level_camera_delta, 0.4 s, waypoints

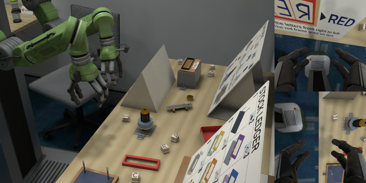R -178 596 953, 8 100 5, 94 -6 -33, 72, tips 18 -48 147, 18 40 147, -18 40 147, -18 -40 147. L -120 667 1230, 12 98 -15, -24 -12 -96, 72, tips 18 48 147, 18 -40 147, -18 -40 147, -18 40 147. Base. Camera 741, -2 51 86, 100 3 0

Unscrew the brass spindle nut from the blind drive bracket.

R541500502500513502482t500509500i500490499m500490499r500510499 L496494475490511485476t500483500i500509500m500509500r500491500
